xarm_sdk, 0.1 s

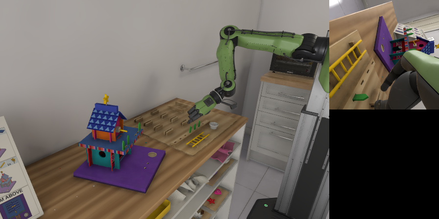R 438 -509 963, 11 -61 -78, 99 4 11, 10, tips 15 29 124, 15 64 126, 6 43 75, -10 40 66. Base. Camera 1314 -18 1439, -74 -55 -39, -60 80 3
arm.set_servo_cartesian([437.6, -508.5, 962.5, 172.2, 37.7, 87.7])
arm.set_gripper_position(85)
arm.move_thumb(14.7, 29.3, 124.2)
arm.move_index(15.4, 64.2, 125.6)
arm.move_middle(6.0, 43.5, 74.7)
arm.move_ring(-9.7, 40.1, 66.1)
base.move(0.0, 0.0, 0.0)

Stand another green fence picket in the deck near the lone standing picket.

arm.set_servo_cartesian([436.2, -508.5, 961.3, 172.3, 37.7, 87.7])
arm.set_gripper_position(90)
arm.move_thumb(14.8, 29.2, 124.2)
arm.move_index(15.1, 64.6, 124.9)
arm.move_middle(5.8, 44.1, 74.4)
arm.move_ring(-9.7, 40.1, 66.2)
base.move(-0.1, 0.0, 0.0)
